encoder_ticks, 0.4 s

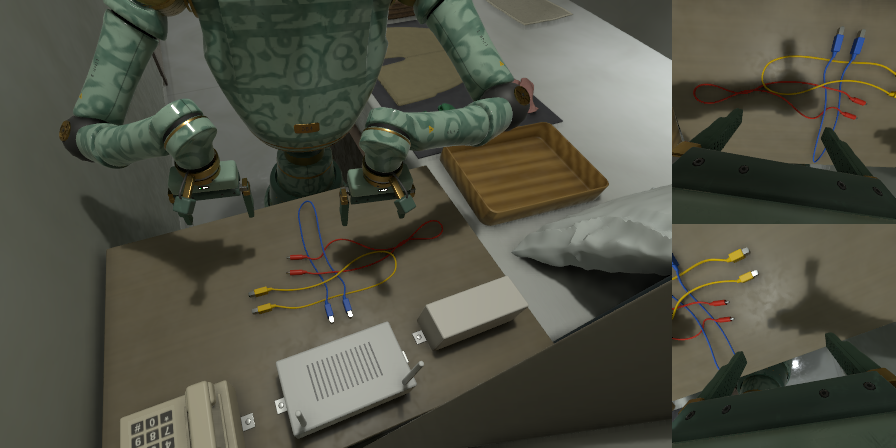R joints 37 39 -41 128 124 -157 129, 356 -202 152, 0 0 -100, 0 -100 0, 110. L joints 60 29 -69 113 108 -129 120, 397 105 139, 0 0 -100, 0 -100 0, 110. Torso joints 356. Base. Camera 799 -56 702, -57 12 -82, 17 98 2
2468,2492,1583,3507,3457,261,3519,110,2731,2382,1266,3330,3276,581,3419,110,356,0,0,2048

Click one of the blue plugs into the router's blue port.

2397,2451,1693,3507,3372,320,3280,70,2716,2317,1280,3247,3175,596,3381,70,354,0,0,2048
